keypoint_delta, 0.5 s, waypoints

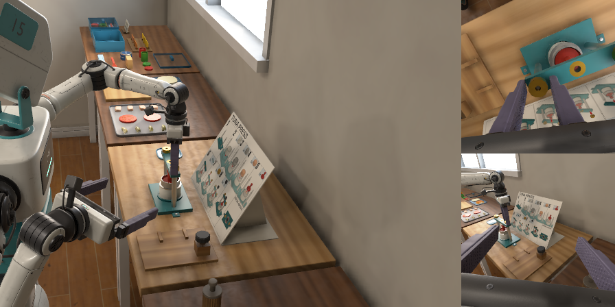R -184 671 1058, 43 23 87, 85 21 -48, 128. L -125 904 1628, 0 100 0, -4 0 100, 39. Base. Camera 1926, 3 46 89, 100 -6 0

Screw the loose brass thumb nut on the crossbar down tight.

L500500500449500467551500534 B500500500
